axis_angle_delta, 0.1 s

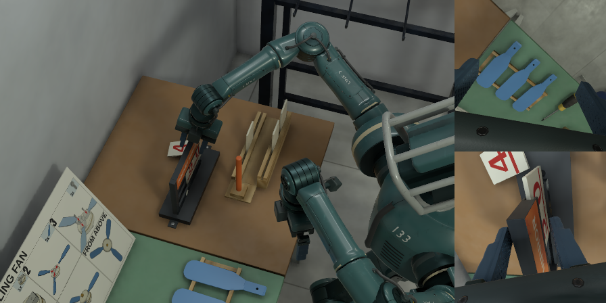R 512 -412 959, 20 -11 -97, -86 45 -23, 44. L 352 13 1149, 0 0 -100, 0 100 0, 110. Base. Camera 648 827 2571, -11 -59 -80, -98 20 -1

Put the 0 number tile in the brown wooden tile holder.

right position: -1.3 -2.4 -0.1; rotation: 0.48 0.86 -0.16 8.3
left position: 0.0 0.0 0.0
base: 0.0 0.0 0.0
